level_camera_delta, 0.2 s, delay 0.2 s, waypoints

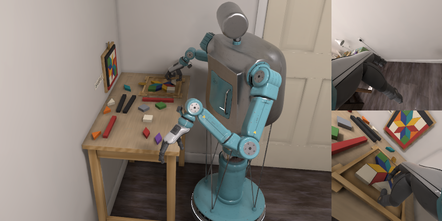R 47 1006 1991, -1 100 -2, -99 0 13, 17, tips 17 24 107, 17 68 108, 6 44 63. L 21 904 1118, 0 100 0, 76 0 65, 96, tips 15 12 123, 21 -106 124, 4 -106 125. Base. Camera 1052, 0 53 85, 100 0 0

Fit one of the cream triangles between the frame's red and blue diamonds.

R498508500502504499484t501509496i502489495m500500500 L500500500500500500500 B500500500
